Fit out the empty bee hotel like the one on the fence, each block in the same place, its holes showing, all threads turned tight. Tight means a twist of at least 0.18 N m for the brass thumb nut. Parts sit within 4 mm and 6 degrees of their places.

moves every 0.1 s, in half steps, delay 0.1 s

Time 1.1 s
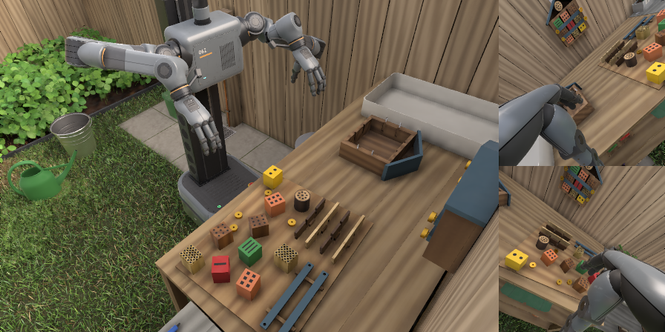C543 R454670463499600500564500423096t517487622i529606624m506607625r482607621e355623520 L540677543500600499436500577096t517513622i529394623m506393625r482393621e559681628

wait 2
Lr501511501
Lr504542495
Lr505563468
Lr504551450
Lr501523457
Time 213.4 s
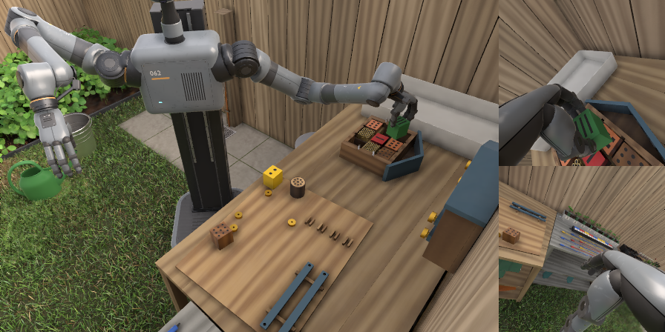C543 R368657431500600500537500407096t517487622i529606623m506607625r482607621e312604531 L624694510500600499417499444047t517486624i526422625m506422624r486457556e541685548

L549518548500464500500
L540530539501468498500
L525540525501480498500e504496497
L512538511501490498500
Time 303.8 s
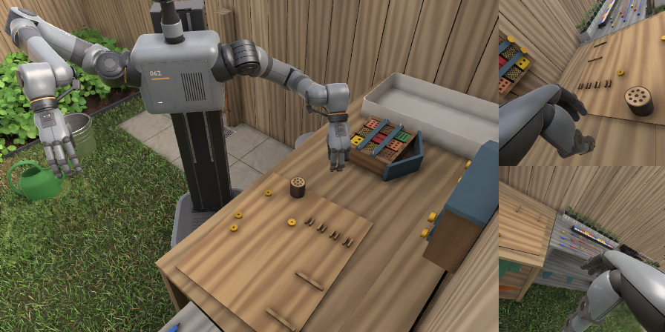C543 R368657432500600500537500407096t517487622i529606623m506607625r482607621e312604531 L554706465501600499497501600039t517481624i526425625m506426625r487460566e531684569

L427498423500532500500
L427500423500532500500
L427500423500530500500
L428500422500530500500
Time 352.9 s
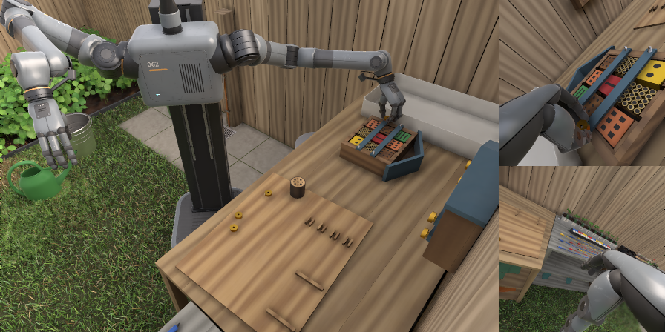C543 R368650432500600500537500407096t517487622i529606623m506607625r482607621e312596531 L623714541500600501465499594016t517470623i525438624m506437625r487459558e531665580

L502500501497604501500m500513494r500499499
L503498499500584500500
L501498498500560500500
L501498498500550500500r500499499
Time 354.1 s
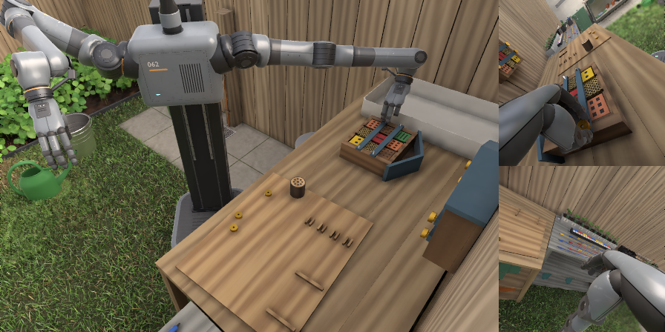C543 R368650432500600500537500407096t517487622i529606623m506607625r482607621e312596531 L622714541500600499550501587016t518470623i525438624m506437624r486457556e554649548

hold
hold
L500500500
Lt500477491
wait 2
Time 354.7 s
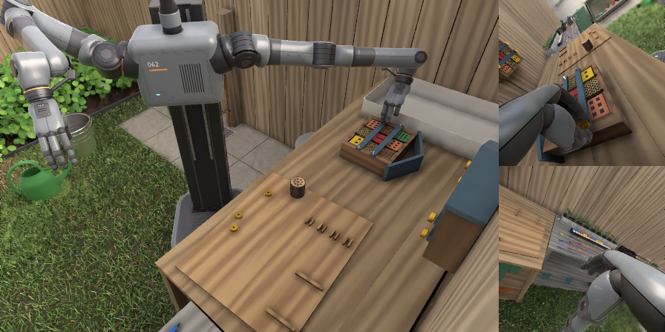C543 R368650432500600500537500407096t517487622i529606623m506607625r482607621e312596531 L622714541499600500550501587016t517469623i525438624m506437624r486457556e554649548

L501498498t501484495i499507497m500509496
L501496498501496498500t501496499i500502499m500502499
L501496498501488498500t501501500i500499500m500499500
L501498498500476500500t500501500i500499500m500499500
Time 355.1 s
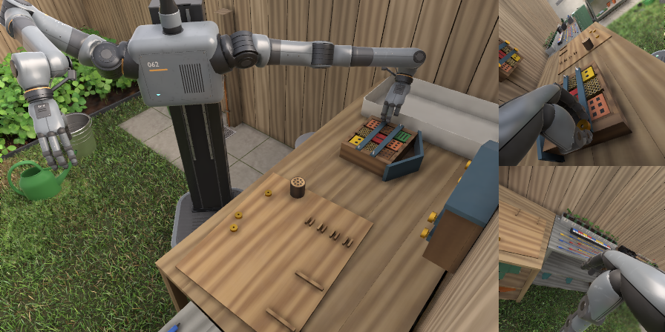C543 R368650431500600500537500407096t517487622i529606623m506607625r482607621e312596531 L623714541500600500548500588018t517470623i525437624m506436625r486457556e553651551

L499500497499452502500t500502500i500498500m500499500e460524581
L497502496499430502500t500502500i500498500m500498500
L495502497500416500500t500506500i501493500m500494500r500501502
L496502498500404500500t500506500r500501505
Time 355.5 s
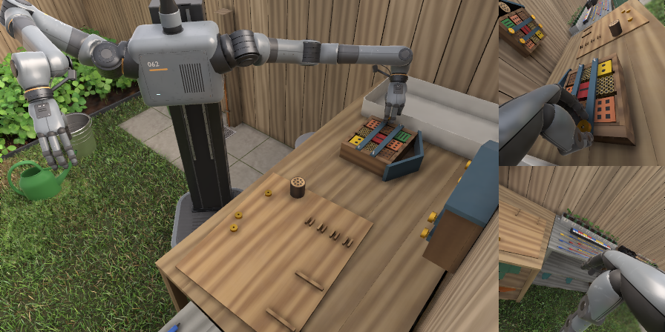C543 R368650431500600500537500407096t517487622i529606623m506607625r482607621e312596531 L623714541500600501509499600024t517474623i525435624m506433625r486457556e544656568

L496502498500396500500t500505500r500501505
L499502497500394500500t500501500r500501506e416554548
L499502497500394500500r500501505e427562523
L502502496500392500500t500499500r500501504
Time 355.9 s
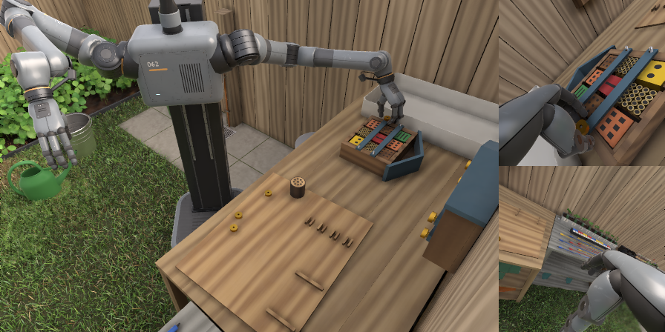C543 R368650432500600500537500407096t517487622i529606623m506607625r482607621e312596531 L623714541499600501430499572034t517479623i526429624m506429625r487459564e523668584

L504500497501392498500e460550490
L504500497501394498500r500500501
L503502499501392498500r500500501
L504502500503392499500
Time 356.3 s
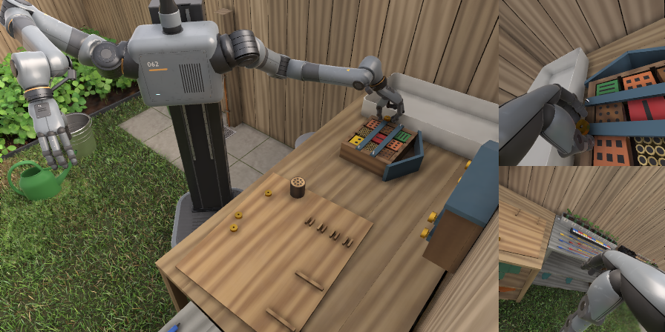C543 R368650432500600500537500407096t517487622i529606623m506607625r482607621e312596531 L623714541500600499401500510033t517478623i526429624m506429625r487460566e518676582

L504502500502394501500
L504500502502394501500
L503500504504392502500
L501500503504392502500e559506405
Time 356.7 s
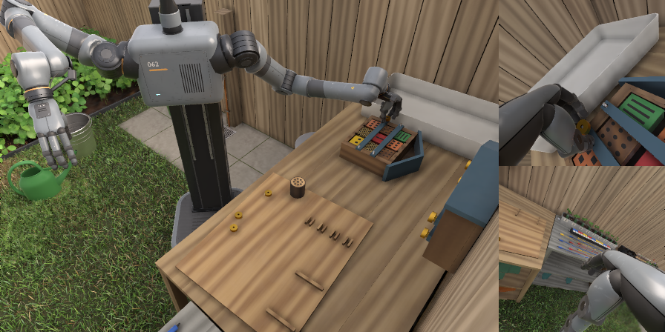C543 R368650431500600500537500407096t517487622i529606623m506607625r482607621e312596531 L623714541501600498423499436033t517478623i526429624m506429625r487460567e523686567

L500500500504412502500
L500498500504454502500
hold
hold
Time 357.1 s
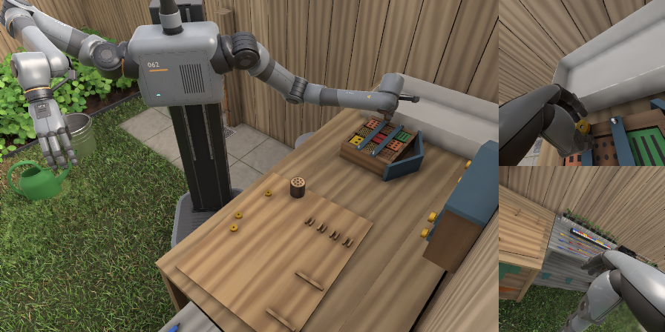C543 R368650431500600500537500407096t517487622i529606623m506607625r482607621e312596531 L624714541501600500463500407033t517478623i526429624m506429625r487460567e532686551

hold
L498500499t500495500i500504500m500505500
L499498497
L498498499500502500500i500504500m500505500
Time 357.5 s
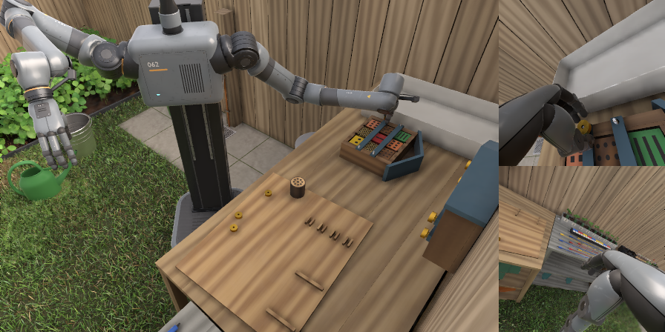C543 R368650431500600500537500407096t517487622i529606623m506607625r482607621e312596531 L623714541500600500463500407026t517475623i525432624m506432625r487460567e532686551

Lt500496500i500504500m500505500
Li500504500m500505500
L500500500500502500500t500497500i500504500m500503500
L501500498500510500500t500501500i500504500m500500499
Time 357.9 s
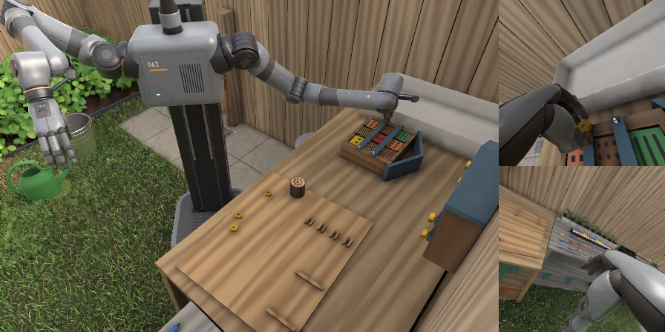C543 R368650432500600500537500407096t517487622i529606623m506607625r482607621e312596531 L623714541500600500462500408020t517472624i525436625m506436625r487460567e532686552

L501502498500526500500i500505500
L499502497500558500500t501491498i500503499m500506498r500500499
L496502498500588500500t502481495i499507497m500511497r500500497e455496582
L496502498500604500500t502480494i499509496m500511496
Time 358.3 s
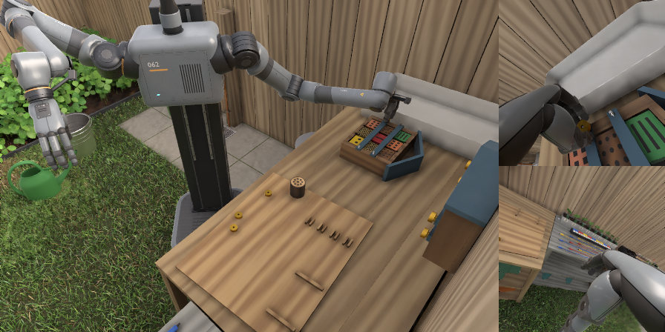C543 R368650431500600500537500407096t517487622i529606623m506607625r482607621e312596531 L623714541500600500428500430017t518471623i525437624m506437625r487460565e526686562

L496502498498606499500t501479493i499510496m500512495r500500497
L496502498497606501500t501478492i499511496m500513494r500500497e461466579
L496502498497608501500t501477491i499512496m500514494r500500497
L494504499497608501500r500500497
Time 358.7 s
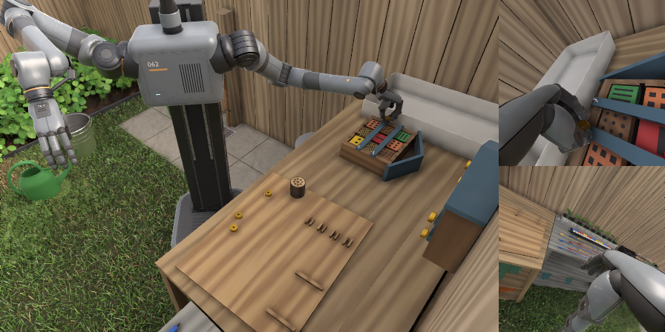C543 R368650432500600500537500407096t517487622i529606623m506607625r482607621e312596531 L623714541499600501400499502015t517469623i525438624m506437624r487460562e518679579

L494504499498608499500r500500497
L496504500497608501500
L497504501497606501500t503478492r500499498
L497502501497606501500
